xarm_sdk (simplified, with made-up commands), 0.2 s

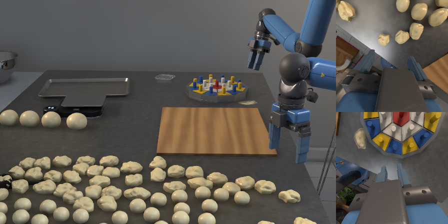R 87 -620 114, 29 2 -96, 6 -100 -1, 31. L 591 178 122, 0 0 -100, 0 -100 0, 94. Base. Camera 1429 1078 644, -45 -83 -33, -88 47 0
right.set_servo_cartesian([86.7, -620.0, 113.5, -179.6, -17.0, 3.4])
right.set_gripper_position(276)
left.set_servo_cartesian([590.8, 178.0, 121.9, -180.0, 0.0, 0.0])
left.set_gripper_position(850)
base.move(0.0, 0.0, 0.0)

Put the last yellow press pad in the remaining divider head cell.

finish()
